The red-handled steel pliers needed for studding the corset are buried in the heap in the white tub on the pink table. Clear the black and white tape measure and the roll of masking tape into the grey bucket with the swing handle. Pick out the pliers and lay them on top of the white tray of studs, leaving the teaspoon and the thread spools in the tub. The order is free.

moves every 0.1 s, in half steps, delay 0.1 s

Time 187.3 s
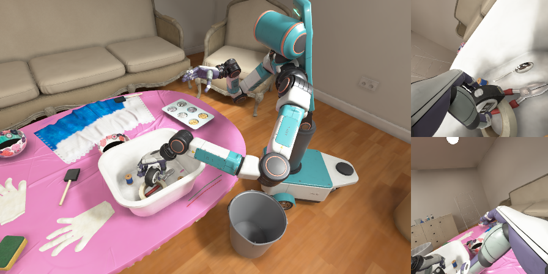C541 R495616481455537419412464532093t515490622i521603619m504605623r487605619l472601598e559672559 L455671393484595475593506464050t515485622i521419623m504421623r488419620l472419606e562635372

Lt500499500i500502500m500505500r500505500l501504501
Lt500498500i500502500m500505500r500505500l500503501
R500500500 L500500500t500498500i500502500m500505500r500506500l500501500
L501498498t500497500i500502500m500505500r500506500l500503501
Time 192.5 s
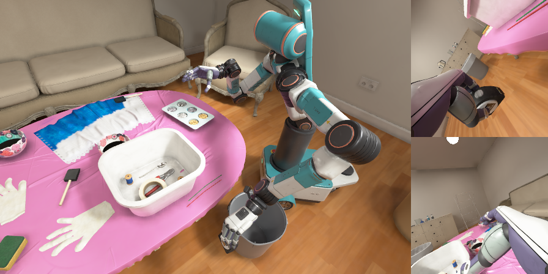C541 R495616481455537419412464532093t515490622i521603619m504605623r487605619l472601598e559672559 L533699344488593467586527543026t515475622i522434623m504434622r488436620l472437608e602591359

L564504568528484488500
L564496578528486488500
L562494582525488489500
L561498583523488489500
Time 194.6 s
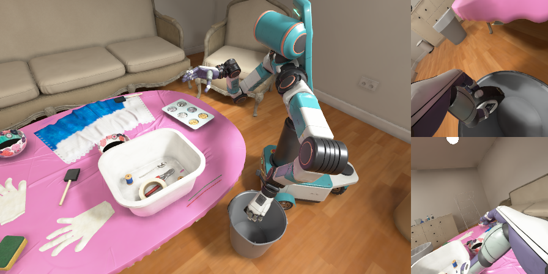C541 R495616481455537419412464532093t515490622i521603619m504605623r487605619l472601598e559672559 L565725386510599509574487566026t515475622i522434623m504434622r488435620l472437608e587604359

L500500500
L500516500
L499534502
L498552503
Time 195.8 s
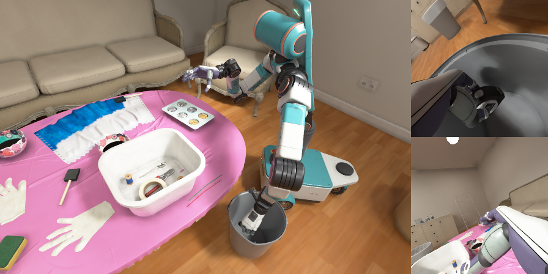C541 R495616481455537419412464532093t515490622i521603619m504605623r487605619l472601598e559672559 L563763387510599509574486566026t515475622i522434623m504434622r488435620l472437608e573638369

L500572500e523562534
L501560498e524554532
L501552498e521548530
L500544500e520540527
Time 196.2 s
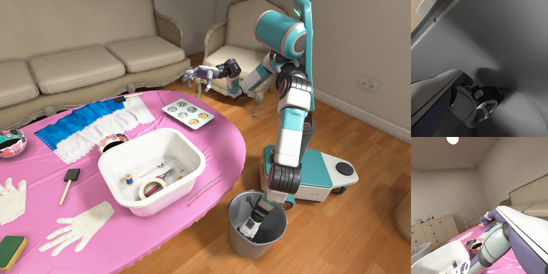C541 R495615481455537419412463532093t515490622i521603619m504605623r487605619l472601598e560672559 L564780387510599509574486566026t515475622i522434623m504434622r488435620l472437608e578652377

L499536502e522534524
L500526500e519526518
L501518498e512518514
L498508499t503467486i498520494m501508497
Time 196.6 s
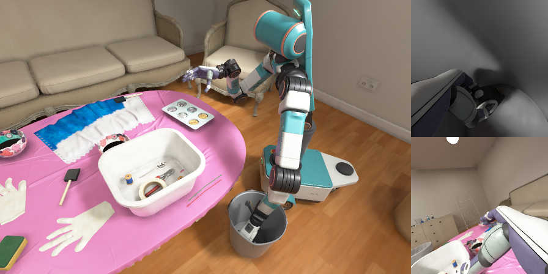C541 R495616480455537418412464531093t515490622i521603619m504605623r487605619l472601598e560672559 L564790387510599509574486566026t515475622i522434623m504434622r488435620l472437608e583661383

L499500502
hold
L498498499
L498498499
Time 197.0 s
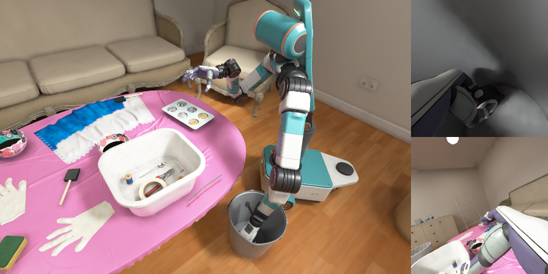C541 R495616481455537419412464532093t515490622i521603619m504605623r487605619l472601598e560672559 L564791387510599509574486566026t515475622i519434623m504434622r488436619l472437608e583661383

L500498500t501475491i500515496m500506498r500504499
Lt500491498i500505499m500502499r500501500
R501498498 L503498500t500501500i500499500m500499500r500499500
Ll500499500
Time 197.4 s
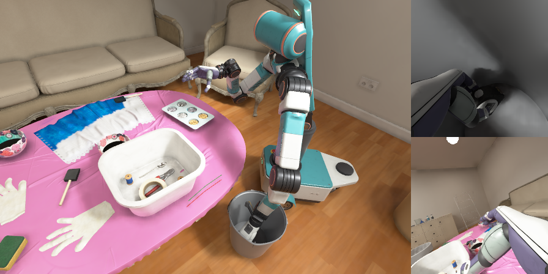C541 R495616481455537419412464532093t515490622i521603619m504605623r487605619l472601598e560672559 L563791387510599509574487566027t515476622i519433623m504434622r487436620l472437608e583661383

Lm500499500r500499500l500498500
Lt500500499i500499500m500499500r500499500
Lt500502499i500497500m500497500r500497500l500496500
Lt500505499i500493500m500493500r500492500l500491500
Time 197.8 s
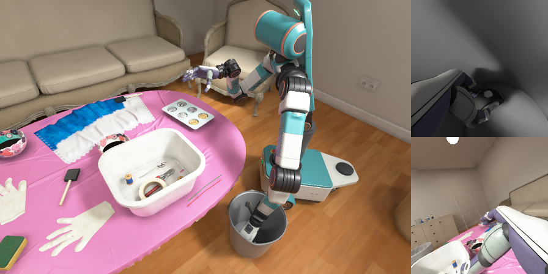C541 R495616481455537419412464532093t515490622i521603619m504605623r487605619l472601598e559672559 L564791387510599509574487566031t515478622i519432623m504432622r487434620l472435608e583661383

Lt500507500i501491500m500490501r500488500l500488500
Lt500504500l501491499
Lt500501500i501497500m500496500l500493499
Ll500496499
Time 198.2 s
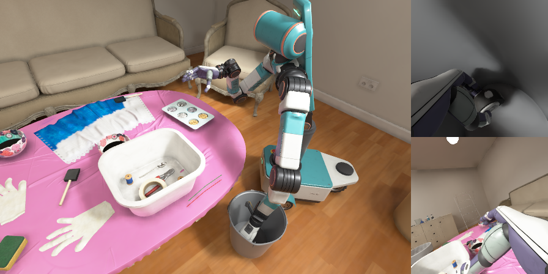C541 R494616481455537419412464532093t515490622i521603619m504605623r487605619l472601598e560672559 L564791387510599509574486566047t515484622i520422623m504423623r487423620l472424607e583661383

L500496500l500499500
R500500500 L500482500t500499500l501500500
L501464498e511470471
L501448498l500499500
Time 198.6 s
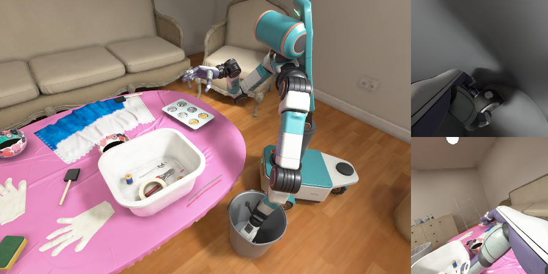C541 R495616481455537419412464532093t515490622i521603619m504605623r487605619l472601598e560672559 L564789387510599509574487566046t515483622i521422623m504422623r487422620l472421607e583660382

R501498498 L500434500
L499420502
L500410500
R500498503 L499402502
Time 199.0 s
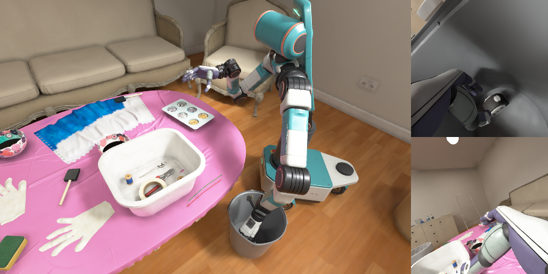C541 R495616480455537419412464532093t515490622i521603619m504605623r487605619l472601598e559672559 L564775387510599509574487566045t515482622i521422623m504422623r487422620l472420607e584648373

L500400503
L502400501
L504402501
L503408502
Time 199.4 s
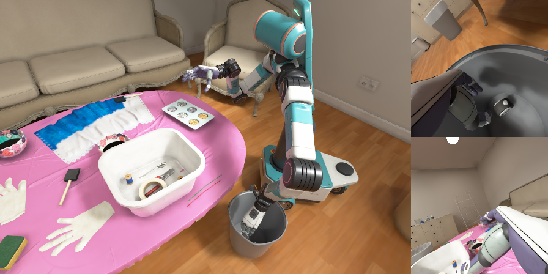C541 R495615481455537419412464532093t515490622i521603619m504605623r487605619l472601598e559672559 L564753387510599509574487566045t515482622i521422623m504422623r487422620l472420607e584630364

L503416502
L503426502
L504438501
L503464502
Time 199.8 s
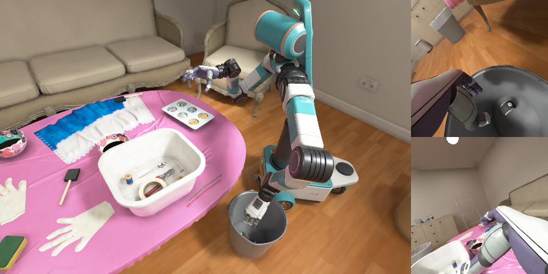C541 R495615481455537419412464532093t515490622i521603619m504605623r487605619l472601598e559672559 L565734388510599509574487566045t515482622i521422623m504422623r487422620l472420607e583613360

hold
R501500498 L500500500
hold
hold
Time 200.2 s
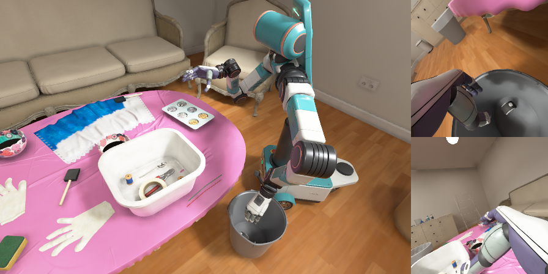C541 R494616481455537419412464532093t515490622i521603619m504605623r487605619l472601598e559672559 L565730388510599509574487566045t515482622i521422623m504422623r487422620l472420607e582609360

hold
hold
L494500501
hold
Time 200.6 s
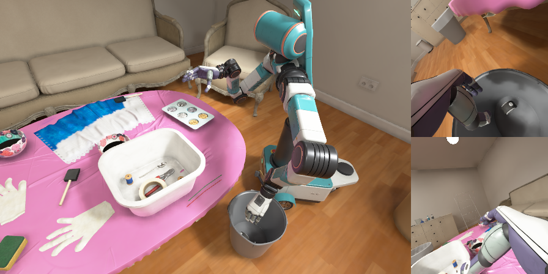C541 R495616480455537418412464532093t515490622i521603619m504605623r487605619l472601598e559672559 L565730388510599509574487566045t515482622i521422623m504422623r487422620l472420607e583609359

L499500502
hold
hold
L500476497498502503500i500502500r500502500l500502500
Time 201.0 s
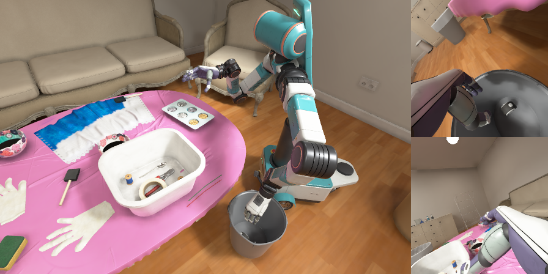C541 R495616481455537419412464532093t515490622i521603619m504605623r487605619l472601598e559672559 L564730388510599509574487566045t515482622i521422623m504422623r487422620l472420607e583609359

L495454494494504505500t500495500i500504500m500501500
L488444486490508510500t500499500i500502500l500501500
L482442480487510518500t500498500i500502500
L479444475484508526500t500501500i500499500m500501500l501502500
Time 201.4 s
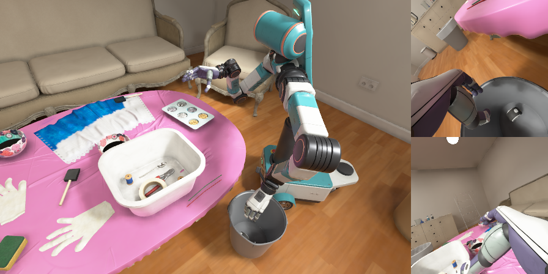C541 R495616481455537419412464532093t515490622i521603619m504605623r487605619l472601598e559672559 L562720385504600503577495563041t515480622i521425623m504423623r487423620l472422607e582602359

L475450470486508529500l501501500
L472456467487508532500l500501500e507484500
L470458466487508535500l500501500e513492499
L467460467489506536500e506496499
